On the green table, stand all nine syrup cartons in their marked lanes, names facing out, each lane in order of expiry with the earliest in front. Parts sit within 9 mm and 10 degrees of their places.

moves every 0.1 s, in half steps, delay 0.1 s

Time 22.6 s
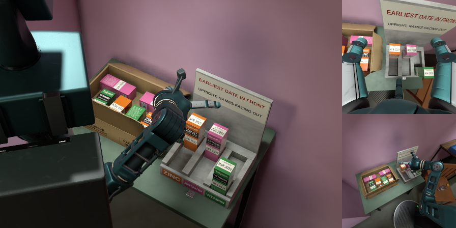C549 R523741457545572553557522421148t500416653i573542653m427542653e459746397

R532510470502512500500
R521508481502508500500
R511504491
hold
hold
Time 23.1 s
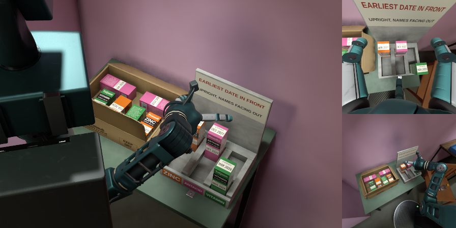C549 R528743452548571551552523418148t500416653i573542653m427542653e458746395

hold
R500502508500510506500t500505500i495497500m505497500
R501506516501518516500t500511500i491495500m509495500
R500510526503526524500t500512500i490494500m510494500
R502512532504536532500t500509500i491495500m509495500
R500516538506542538500t500506500i491495500m509495500
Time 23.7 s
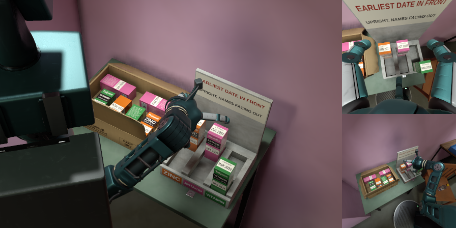C549 R528745456546577544535530411129t500427653i563536653m437536653e459746398

R499518542505546542500t500505500i491495500m509495500
R499518544505548542500t500505500i491495500m509495500
R499518544505548542500t500506500i491495500m509495500
R499522542507546541500t500507500i490494500m510494500
R498528538506542534500t500508500i490494500m510494500
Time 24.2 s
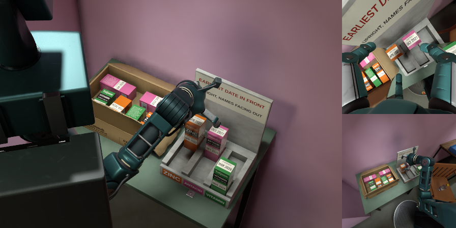C549 R528750467528591531481537409103t500436653i550529653m450529653e464744405

R498536530504534526500t500508500i490494500m510494500
R499540520503524520500t500508500i490494500m510494500
R499536512503514512500t500508500i491495500m509495500
R500528504502506504500t500508500i495497500m505497500
R500518500t500510500i497498500m503498500
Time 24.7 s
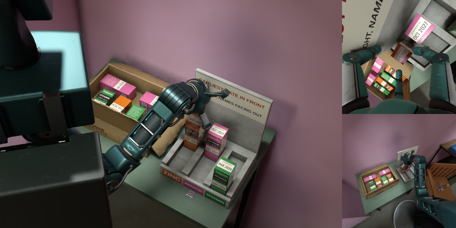C549 R527760473517594529453534419073t500448653i536521653m464521653e463744407

Rt500504500
Rt500508499i488493497m512493497
Rt500502500i499500500m501500500
R498502500t500504499i497498499m503498499
R498510500t500503500i505503501m495503501
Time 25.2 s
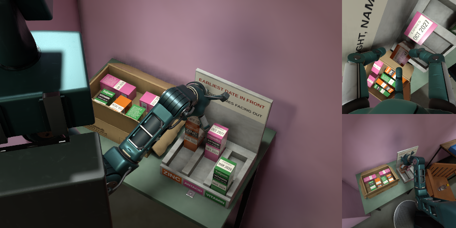C549 R527761473517594529453534419057t500458652i530517652m470517652e463744406

R498520500
R498526500502500500500
R500526500
R500524500
R500522500
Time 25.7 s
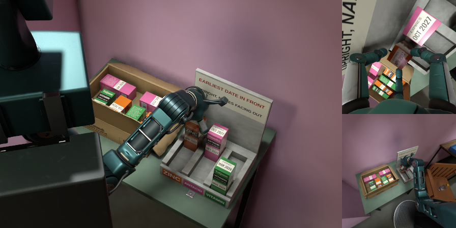C549 R527767473517594530453534419061t500461652i534519653m466519653e460745405

R500520500
R500516500
R500510500
hold
hold
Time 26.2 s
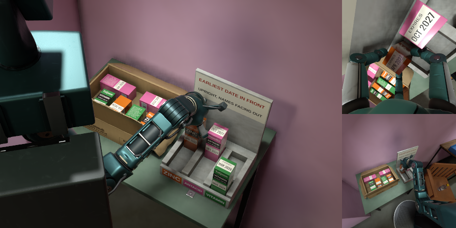C549 R527771473517594530453534419061t500461652i534519653m466519653e459745404

Rt500503500i497499500m503499500
Rt500505500i496497500m504497500
hold
Rt500505500i499500500m504497500
Rt500502499i497498499m503498499
Rt500506498i491495497m508495497
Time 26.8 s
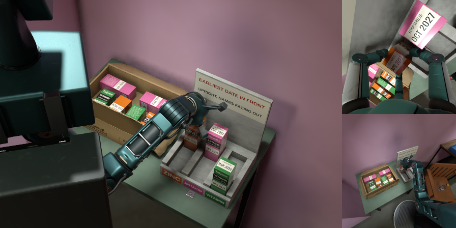C549 R527771473517594530453534419054t500465653i532518653m470518653e459745404

Rt500509497i485491495m513493495
Rt500510497i484491495m514492495
R500498500
R500490500
R500482500
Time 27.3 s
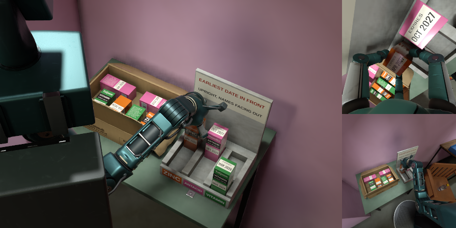C549 R527771473517594530453534419050t500467652i530517652m471517652e460745404

R500480500
R500484500
hold
R500496500
hold
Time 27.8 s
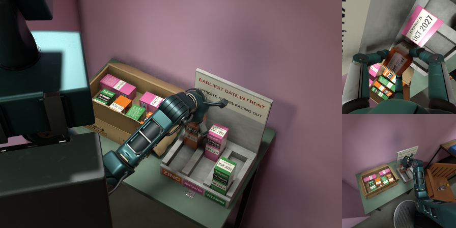C549 R527768473517594530453534419050t500468652i530517652m471517652e460745405

hold
R491498485
R482498471498500500500
R475500456498500502500
R469500448i485493495m514493495
R467500444498500502500i485493495m514493495
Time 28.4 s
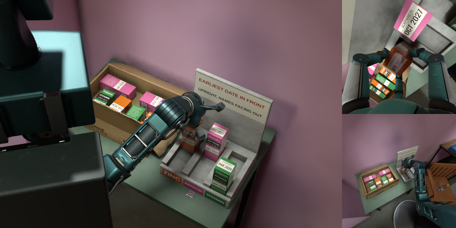C549 R523768466517594529452533419050t500468652i530517652m471517652e455746399

R469500446i485493495m514494495
R473500454i485493495m514494495
R478502463i485493495m514494495
R484508473i485493495m514494495
R489514481i485493495m514494495
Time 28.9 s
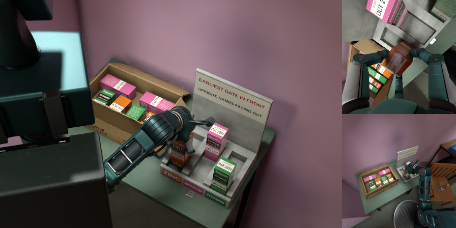C549 R516768454516595528452533418050t500468652i530517652m471517652e446748393

R493516488498502502500i485493495m514494495
R497514492i485493495m514494495
Ri485493495m514494495
Ri485493495m515494495
Ri485493495m515494495
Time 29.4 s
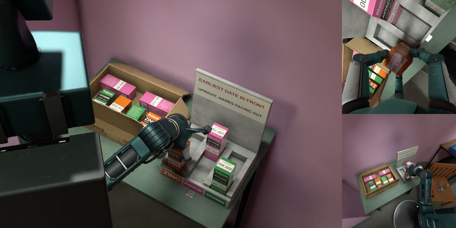C549 R514771451516595527451531418050t500468652i530517652m471517652e444748392

Ri485493495m515494495
R500500500t500506499i488495497m511496497
Rt500502499i496498499m504499499
Rt500499500i501500500m499500500
Rt500499500i501501500
Rt500498500i501501500m499501500
Rt500497500i502501500m498501500
hold
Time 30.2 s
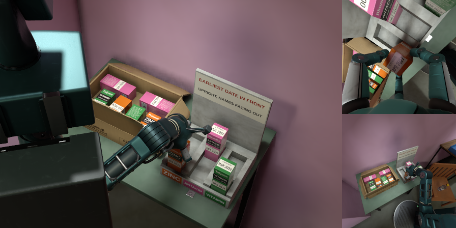C549 R515771451516595527451531418056t500465652i532519652m468518652e444748392

hold
R500498500t500499500
R500484500t500499500
R500466500500498498500t500498501m499500500
R500458502498494496500
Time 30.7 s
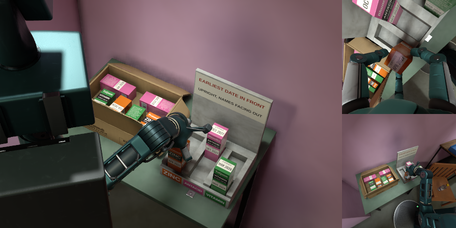C549 R514768451516595527452532418059t500463652i533519653m467519652e445748392

R502458504495488492500
R506460504489478485500
R508464504483468479500
R512468507480460471500
R513474509478454467500
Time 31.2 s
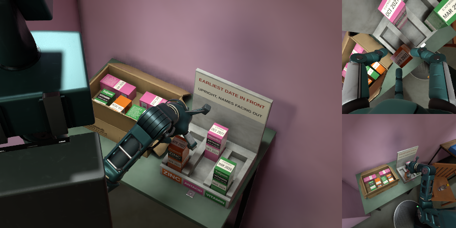C549 R517758452527594521478527406060t500461653i533519653m467519652e451747396

R513482509476450466500
R513488509474450464500
R513494509474450464500
R514496507476450464500
R514498507476448464500
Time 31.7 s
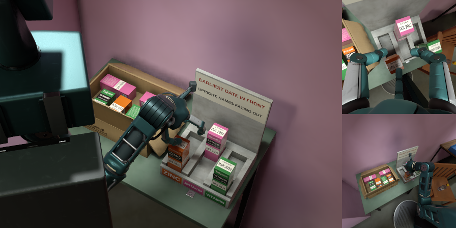C549 R521754455548586518529504404060t500461653i533519653m467519652e455746399

R514500507476450464500t500499500i501500500m499501500
R516500507474450464500
R516500507474450464500
R516498507476450466500
R516498507476448466500
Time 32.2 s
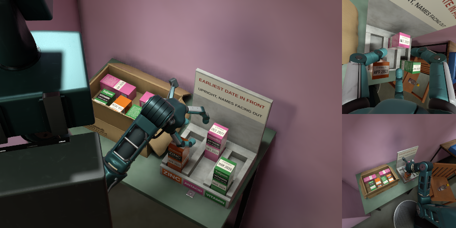C549 R525754457564572526564468430062t500460653i534520653m466520652e456746400

R516498505474448464500
R516498505474450464500
R516498507476450464500
R516498507476448464500
R516496505474448464500
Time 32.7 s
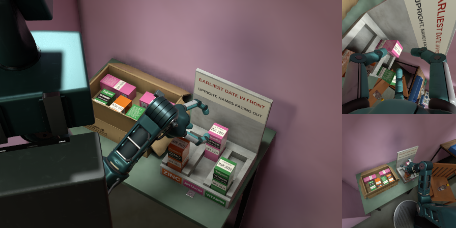C549 R530753459569557544571433476062t500460653i534520653m466520652e457746400

R516494505474448466500
R516496507474448466500
R516498507476448466500
R516498505474448466500
R516498503472448468500
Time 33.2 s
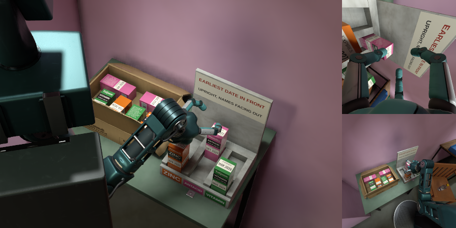C549 R534752461560549563546414524062t500460653i534520653m466520652e460745401

R514504503470448472500
R510506503470448474500
R510504503468448474500
R510500501468446474500
R508500500467446476500
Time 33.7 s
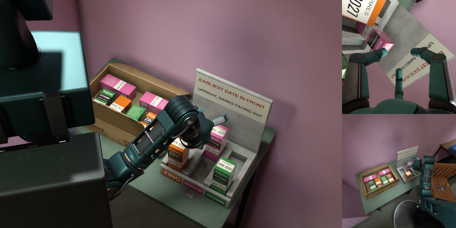C549 R536753461539557573503420561062t500460653i534520653m466520652e467743404

R508502500465448478500
R508502502465448478500
R510502505465446478500
R510500505465446478500
R510500505465448478500
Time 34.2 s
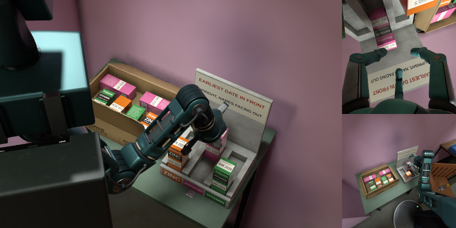C549 R538754462517574566454447571062t500460653i534520653m466520652e474740409

R510502505467448478500
R510502507467446480500
R510502505465446480500
R510502505465446478500
R510502507465448478500
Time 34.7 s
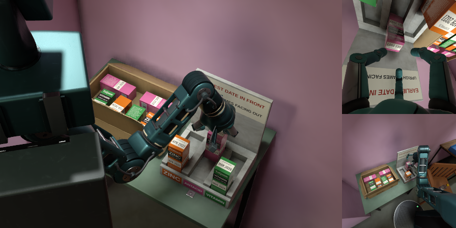C549 R541755462505589544416480550062t500460653i534520653m466520652e478737415

R507502508465448478500
R509504509469452480500
R509506509473456482500
R508512506477464487500
R506516506481472489500
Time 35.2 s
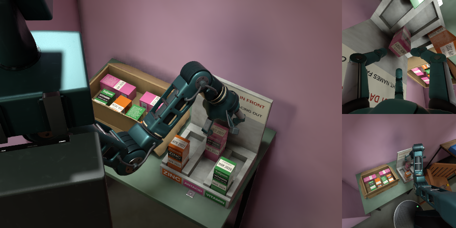C549 R544757464507598520401505512062t500460653i534520653m466520652e478735419

R504520506489482491500
R502520504494490496500
R500512500
R500504500
hold
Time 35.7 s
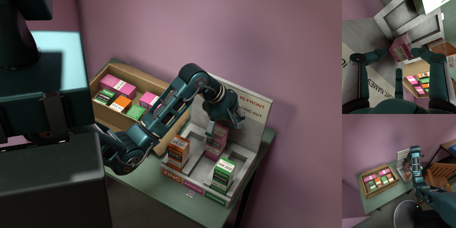C549 R544761465509598515400509502062t500460653i534520653m466520652e476736419

hold
R500512500
R502524500500502500500
R502528500
R500528500
R498526500
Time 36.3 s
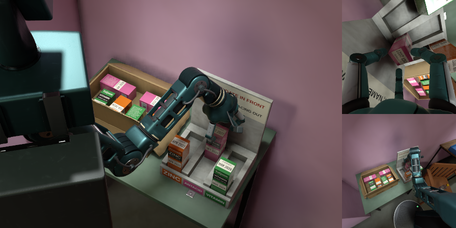C549 R545765465509598515400509503062t500460653i534520653m466520652e475737418

R498520500
R500510500
hold
hold
Rt500503500i497499500m502499500
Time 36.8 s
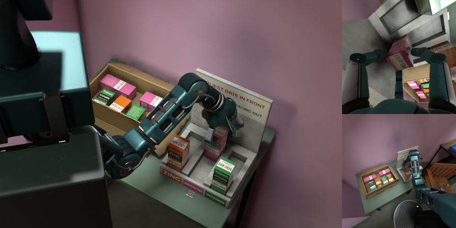C549 R545769465509598515400509503062t500460653i534520653m466520652e474737417

Rt500505500i496497500m507496500
Rt500505500m504498500
Rt500505500i496497500m504498500
Rt500501500i496497500m499500500
Rt500505499i495497499m505497499
Rt500509497i490494496m511493496
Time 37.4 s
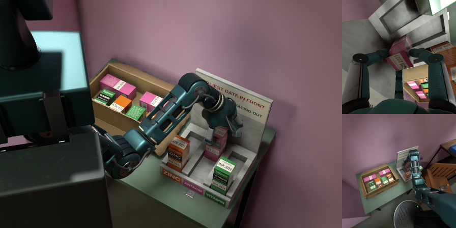C549 R545769465509598515400509503054t500464653i530517653m468518653e474737417

Rt500513496i487492495m516490495
R500498500
R500486500m515491495
R500472500
R500462500
R500460500
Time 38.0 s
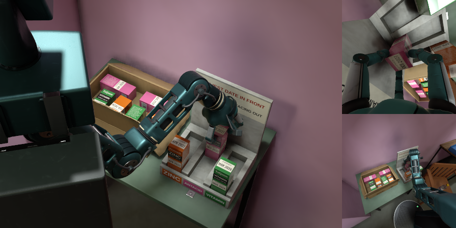C549 R545765465509598515400509503050t500466652i528516652m470517652e476737418

R500466500
R500476500
R500486500
hold
hold
